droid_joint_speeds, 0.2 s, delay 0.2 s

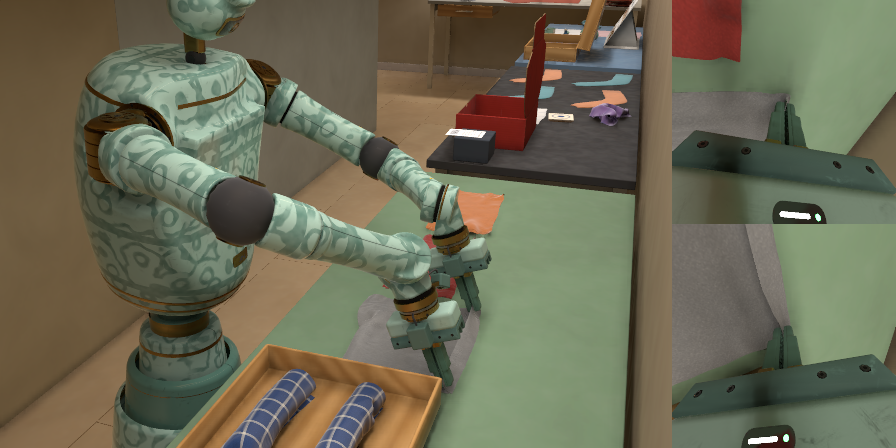R joints 98 30 -116 84 -127 61 -42, 612 -185 820, 36 0 -93, 93 1 36, 2. L joints 69 16 -71 77 71 -95 -6, 609 74 823, 36 -1 -93, 93 -2 36, 2. Torso joints 288. Base. Camera 813 -1222 1512, -32 87 -38, 94 35 0

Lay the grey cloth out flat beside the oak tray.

[-0.04, -0.25, 0.08, -0.67, 0.79, 0.27, -0.92, 1.00, 0.17, -0.29, 0.11, -0.73, 0.50, -0.17, -0.39, 0.99, 0.000, 0.000, 0.000, 0.00]
